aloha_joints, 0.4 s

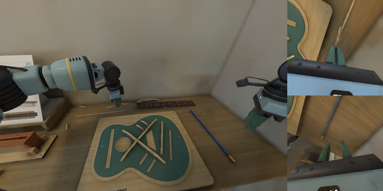R joints 148 56 -111 100 -74 91 -21, 503 -333 125, 0 0 -100, 88 -47 0, 33. L joints 133 36 -106 85 96 -82 -16, 601 235 54, 10 5 -99, 88 46 11, 6. Torso joints 390. Base. Camera 207 15 412, 81 14 -57, 17 -99 0
[2.317, 0.631, -1.852, 1.475, 1.679, -1.429, -0.274, 0.05, 2.577, 0.985, -1.929, 1.750, -1.284, 1.595, -0.366, 0.30, 0.390, 0.000, 0.000, 0.000]

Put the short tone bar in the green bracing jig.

[2.354, 0.491, -1.830, 1.583, 1.756, -1.466, 0.299, 0.00, 2.583, 0.985, -1.926, 1.750, -1.282, 1.599, -0.367, 0.30, 0.388, 0.000, 0.000, 0.000]
